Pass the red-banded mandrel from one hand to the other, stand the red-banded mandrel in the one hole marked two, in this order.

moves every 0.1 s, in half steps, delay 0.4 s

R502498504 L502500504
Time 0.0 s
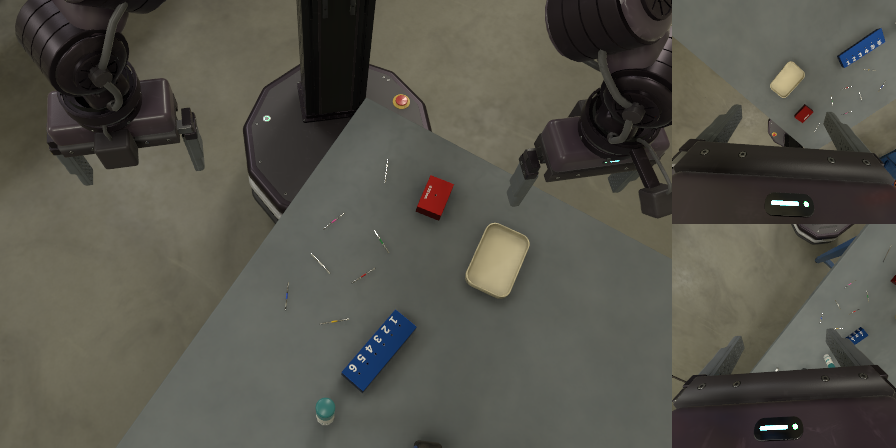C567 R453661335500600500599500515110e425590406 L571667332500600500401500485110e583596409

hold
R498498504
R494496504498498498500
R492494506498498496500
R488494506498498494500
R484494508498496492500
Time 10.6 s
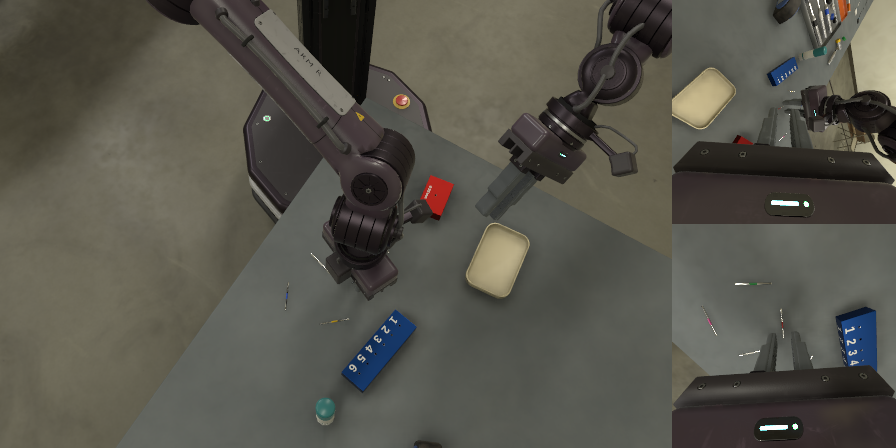C567 R513730326500600500556500417018e467627377 L554692336444564448430430488016e635630434

R496500504
R496502504
R496504502
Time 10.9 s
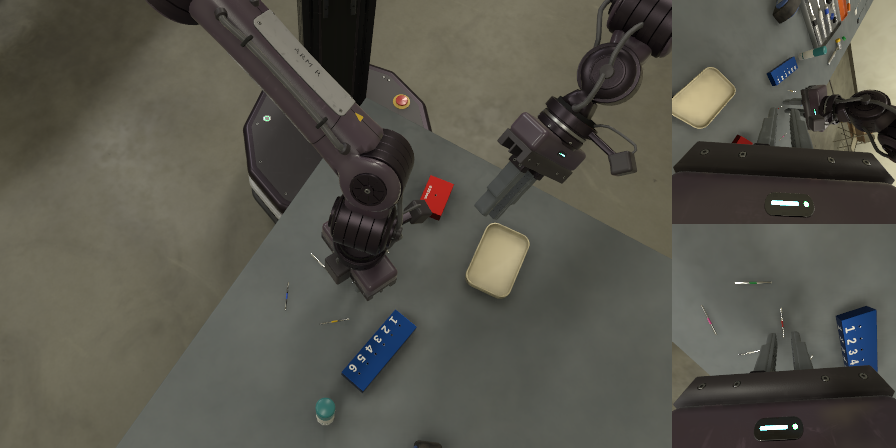C567 R513730326500600500556500417018e467627377 L554692336444564448430430489016e635630434

R498506502
R498508504
R496508504
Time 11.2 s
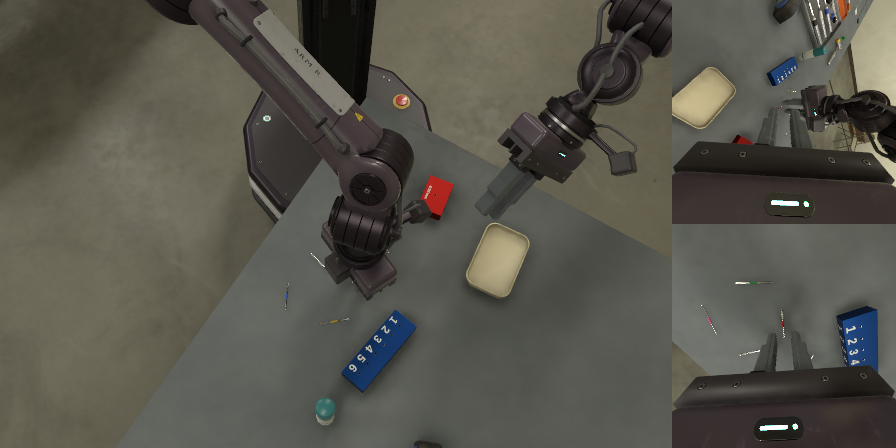C567 R513730326500600500556500417018e467627377 L554692336444564448430430488016e635630434

R496508502
R498508502
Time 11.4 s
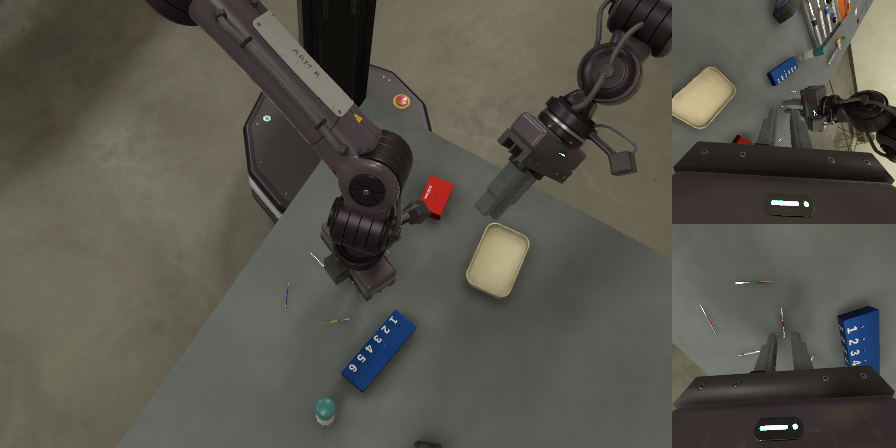C567 R513731326500600500556500417018e467628377 L554692336444564448430430488016e635630434

R498508502
R496508502
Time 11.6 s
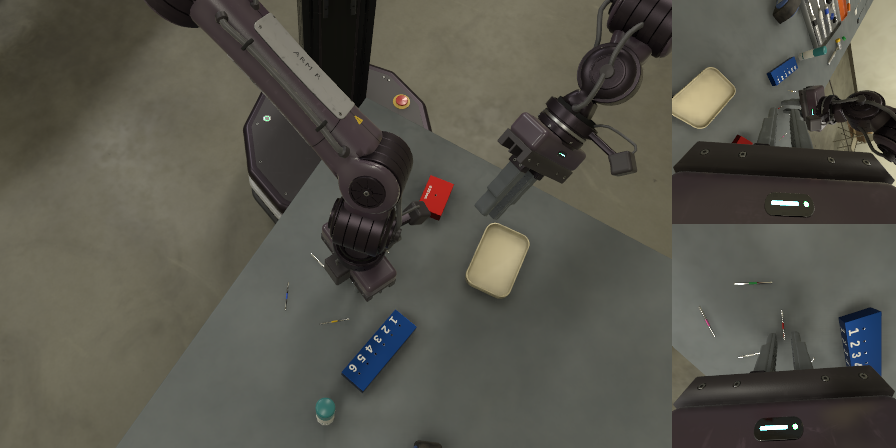C567 R513732326500600500556500417018e467628377 L554692336444564448430430488016e635630434

R496510502
R496498502
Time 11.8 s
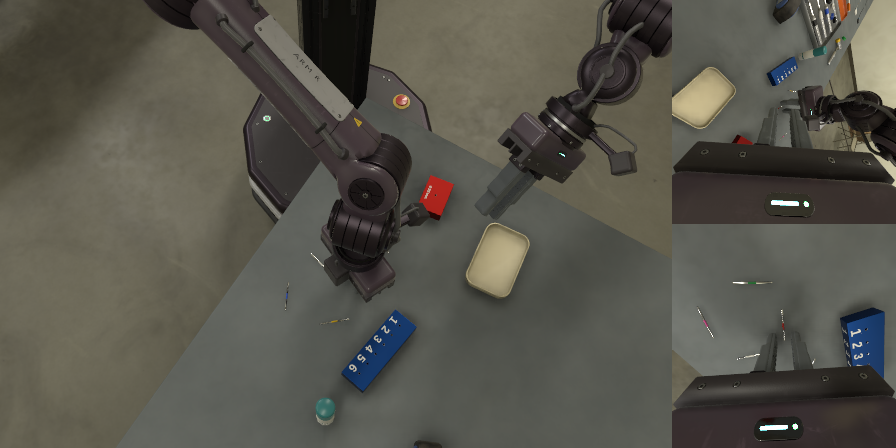C567 R513733326500600500556500417018e467629377 L554692336444564448430430488016e635630434

hold
hold
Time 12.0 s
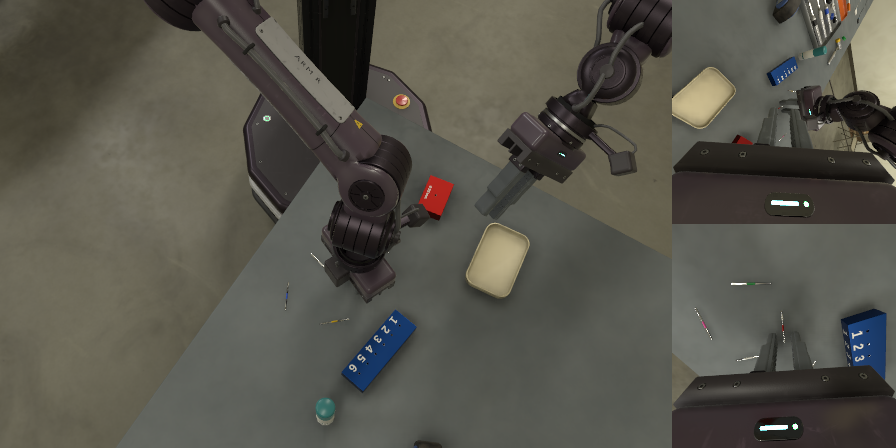C567 R513733326500600500556500417018e467629377 L554692337444564448430430489016e635630434

R498498504
hold
